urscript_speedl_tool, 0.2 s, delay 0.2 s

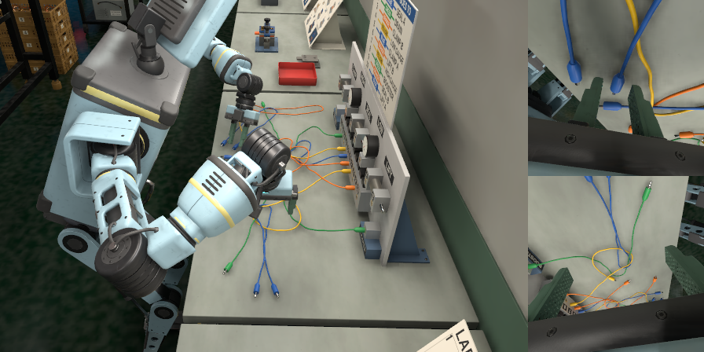R 14 673 771, 0 94 34, -100 0 1, 110. L -79 888 1368, -22 86 -46, 91 1 -41, 32. Base. Camera 912, 1 60 80, 100 -2 0

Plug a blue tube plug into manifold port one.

speedl(in_tool([0.000, 0.000, 0.000, 0.00, 0.00, 0.00]), a=5) # right
rq_move(1) # right
speedl(in_tool([0.002, 0.000, 0.005, -0.01, 0.00, -0.02]), a=5) # left
rq_move(248) # left
set_base([0.000, 0.000, 0.00])
